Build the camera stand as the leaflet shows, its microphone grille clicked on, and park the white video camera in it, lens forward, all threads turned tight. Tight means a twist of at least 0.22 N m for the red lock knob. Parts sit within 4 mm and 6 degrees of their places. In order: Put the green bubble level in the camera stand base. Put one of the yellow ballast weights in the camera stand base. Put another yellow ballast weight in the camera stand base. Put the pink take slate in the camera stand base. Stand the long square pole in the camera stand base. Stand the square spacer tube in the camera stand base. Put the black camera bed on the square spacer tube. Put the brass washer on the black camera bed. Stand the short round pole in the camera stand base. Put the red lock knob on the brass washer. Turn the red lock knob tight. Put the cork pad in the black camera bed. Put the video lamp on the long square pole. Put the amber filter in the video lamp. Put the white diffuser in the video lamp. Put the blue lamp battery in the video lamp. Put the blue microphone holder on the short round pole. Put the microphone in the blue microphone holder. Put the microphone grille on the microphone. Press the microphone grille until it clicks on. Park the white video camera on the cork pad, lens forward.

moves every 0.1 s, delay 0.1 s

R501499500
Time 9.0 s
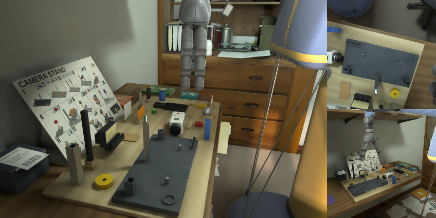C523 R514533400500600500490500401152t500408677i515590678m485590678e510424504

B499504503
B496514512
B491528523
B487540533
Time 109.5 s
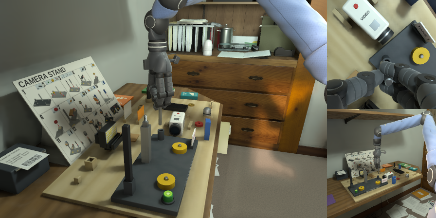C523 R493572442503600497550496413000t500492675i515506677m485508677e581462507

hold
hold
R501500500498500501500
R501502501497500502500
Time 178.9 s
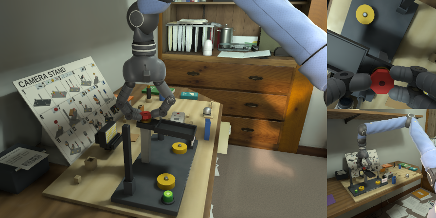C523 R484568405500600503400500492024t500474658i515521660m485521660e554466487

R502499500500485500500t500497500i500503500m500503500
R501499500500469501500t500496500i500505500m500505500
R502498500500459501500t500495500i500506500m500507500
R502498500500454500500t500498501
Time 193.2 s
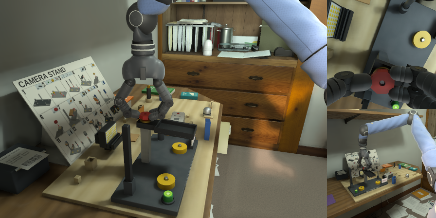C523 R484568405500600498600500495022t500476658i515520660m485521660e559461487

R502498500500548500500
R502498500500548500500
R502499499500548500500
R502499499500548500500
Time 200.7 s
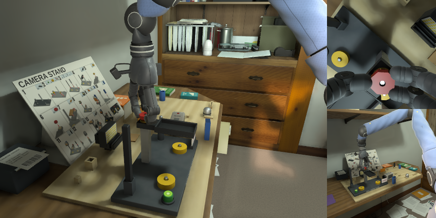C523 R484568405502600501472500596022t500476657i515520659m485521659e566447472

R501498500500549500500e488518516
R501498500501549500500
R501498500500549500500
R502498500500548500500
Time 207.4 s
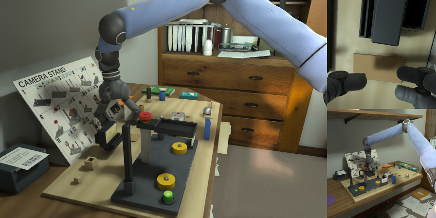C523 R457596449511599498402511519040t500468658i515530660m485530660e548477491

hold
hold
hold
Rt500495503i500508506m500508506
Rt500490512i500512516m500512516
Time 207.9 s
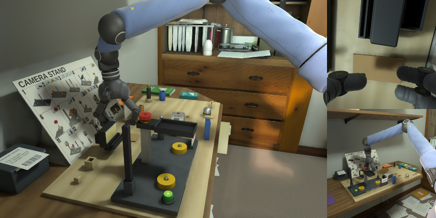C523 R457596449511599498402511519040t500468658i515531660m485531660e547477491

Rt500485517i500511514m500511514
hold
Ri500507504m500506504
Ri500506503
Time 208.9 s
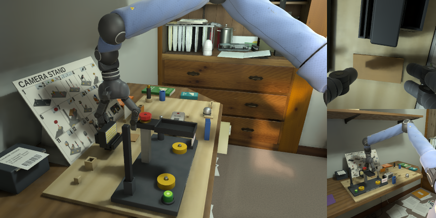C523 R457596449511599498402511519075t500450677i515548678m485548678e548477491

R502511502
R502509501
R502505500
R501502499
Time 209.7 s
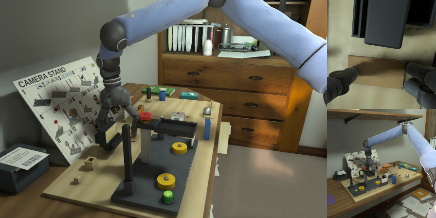C523 R457602449510599498402510519075t500450677i515548678m485548678e547480493

R507498499
R511498498
R513498497
R514498497e504500504
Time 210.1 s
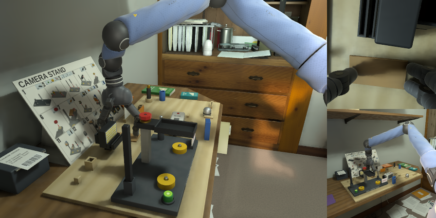C523 R460602449510599498402510519075t500450677i515548678m485548678e548480495

R514499498
R513498497
R513498497
R513498498
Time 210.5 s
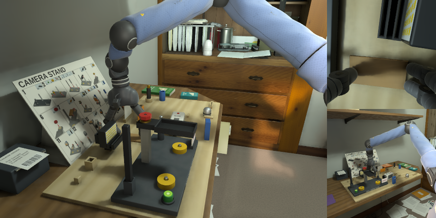C523 R465602448510600498402510519075t500450677i515548678m485548678e551480498

R511499498
R506498499
R502498500
R499497500
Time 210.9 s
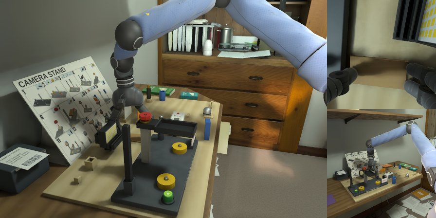C523 R469602447510600498402510519075t500450677i515548678m485548678e553480500

R498493500
R499487500
R501487500
R502492500
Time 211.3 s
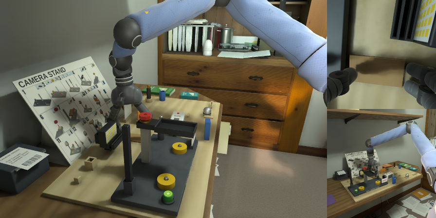C523 R468599447510599498402510519075t500450677i515548678m485548678e553479499

hold
hold
R503489502500493501500t500504497i500496497m500496497
R505480506500485501500t500509490i500489487m500489487
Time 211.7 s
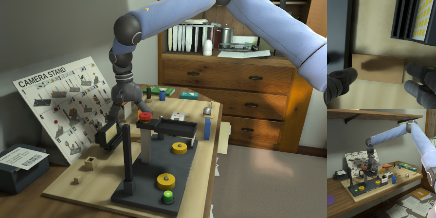C523 R468598447510599498402510519075t500450677i515548678m485548678e554478499

R509476507500478502500t500510488i500494493m500494493
R512478506500473502500t500505493i500496493m500496493
R515484505500472502500t500504497i500500501m500500501e514481495
R516490503500472502500t500506502i500494499m500494499e514484497
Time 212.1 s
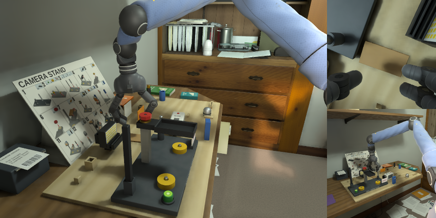C523 R471590450508600500401508488057t500460666i515540669m485539669e560471498

R517496501500471501500t500500499i500498496m500499496
R516500499500471501500t500502500i500498499m500498499
R514505496499472502500t500507498i500494497m500494497
R512508494499471502500t500498498i500501499m500501499
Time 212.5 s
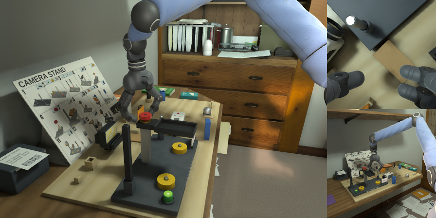C523 R478588451505600503415506447050t500463666i515536666m485536666e567464498

R507511494499472501500t500501499i500499499m500498499
R502514493498472501500t500494498i500504499m500504499
R496517492498472501500t500496499e491504496
R491518493499472501500
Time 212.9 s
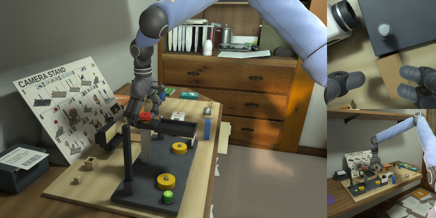C523 R480593448502600502446503416048t500465664i515535665m485535665e568464499

R489515495499477501500
R490513496499483501500
R495507498499491501500
hold
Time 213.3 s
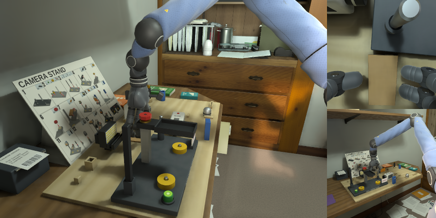C523 R476601446501600501478501402053t500461663i515537664m485537664e563465495

R501497500
hold
R501499499
R501503499500499500500
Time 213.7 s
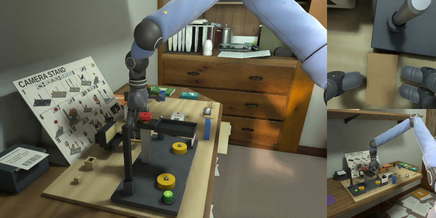C523 R475602446500600501481501402053t500461663i515537664m485537664e562466495

R502507500
R502508500
R501506500
R501503500
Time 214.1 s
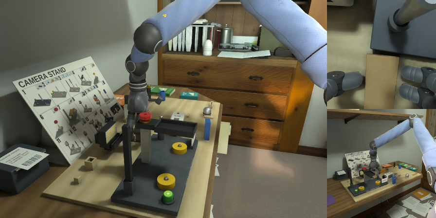C523 R475605446500600501482501402053t500461663i515537664m485537664e561467496

R501501500
R502500500
hold
hold
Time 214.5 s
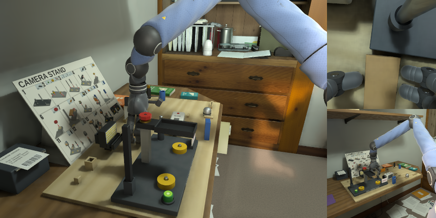C523 R475606446500600501482501402053t500461663i515537664m485537664e560468496

hold
R501501499499500501500t500506496i500495496m500495496
R501503500
R501504501
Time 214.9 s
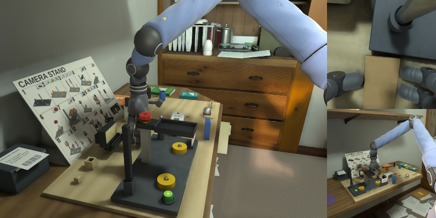C523 R475607446500600500482500402048t500464661i515535662m485535662e561468497

R501503500t500501499i500497499m500497499
Rt500497503i500501500m500498499
Rt500500503i500500501m500497499
hold
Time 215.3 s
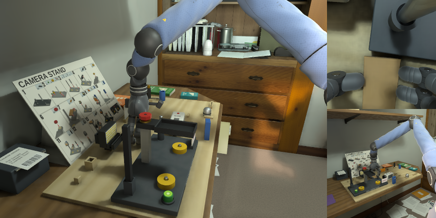C523 R475608446499600500482500402045t500464659i515533660m485532660e560469497

Rt500502500i500498499m500496500
Rt500502499
hold
Rm500497500
Rt500503499
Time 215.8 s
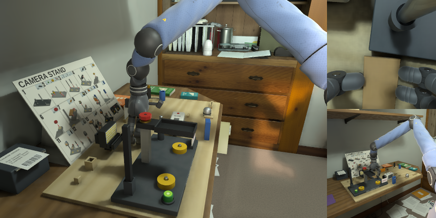C523 R475608446499600500482500402044t500464660i515532660m485531660e560469497

R501499500
R501496500
R501494500
R502492500i500498499
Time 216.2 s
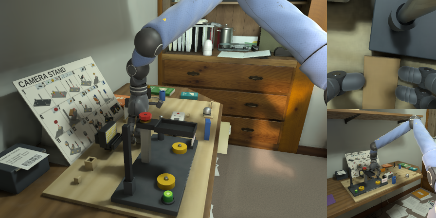C523 R475608446499600500482499402043t500465659i515532660m485531660e561469497

R502490500t500503498m500496499
R501491500
hold
R501498499
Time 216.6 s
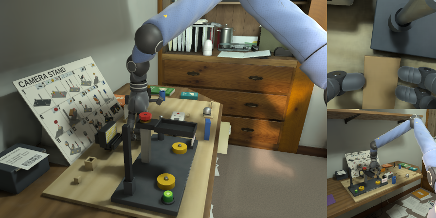C523 R475605446499600500482500402043t500465659i515532660m485531661e562468497

Rt500503499
hold
hold
hold
R502485498e502493495
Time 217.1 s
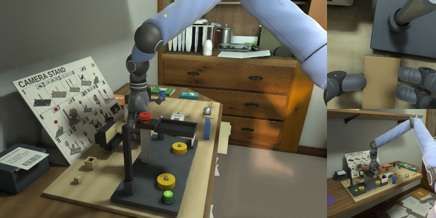C523 R475604446499600500482500402043t500465659i515532660m485531661e562468497

R503470496
R506456492
R509450489
R512449486e515486496
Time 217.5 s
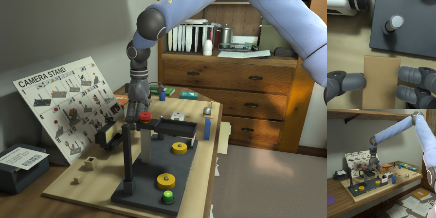C523 R477591444499600500482499402043t500465659i515532660m485531661e567461495

R515451482e513493502
R520455478e509499506
R524458475e507500506
R527463471e508495500
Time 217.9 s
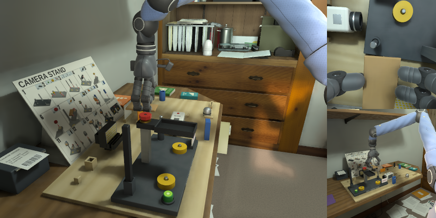C523 R484570435499600500481499402043t500465659i515532660m485531661e575457496

R531468467501501499500
R532475464501502499500
R534482461500502499500
R533492460499503500500
